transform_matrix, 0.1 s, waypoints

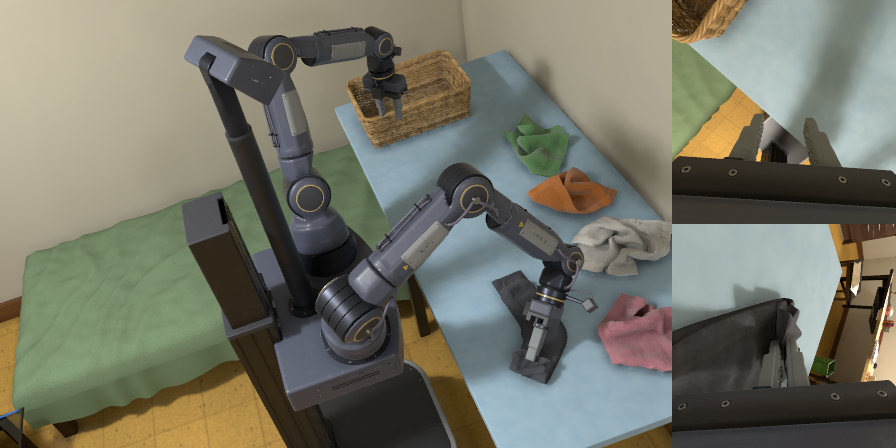R 410 -304 830, -60 -52 -61, -46 -41 79, 5. L 356 429 1039, 0 -1 -100, 65 -76 0, 44. Base. Camera 40 -1160 2201, 4 73 -68, 94 -25 -22
right matrix: 0.661 -0.457 -0.595 0.410 -0.751 -0.409 -0.519 -0.304 -0.007 0.790 -0.613 0.830; gripper: 0.005
left matrix: 0.763 0.646 -0.002 0.356 0.646 -0.763 -0.007 0.429 -0.006 0.004 -1.000 1.039; gripper: 0.044
base: 0.000 0.000 0.000

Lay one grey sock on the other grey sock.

right matrix: 0.661 -0.464 -0.590 0.411 -0.750 -0.411 -0.518 -0.307 -0.002 0.785 -0.619 0.830
left matrix: 0.772 0.636 -0.004 0.356 0.636 -0.772 0.000 0.429 -0.003 -0.003 -1.000 1.039
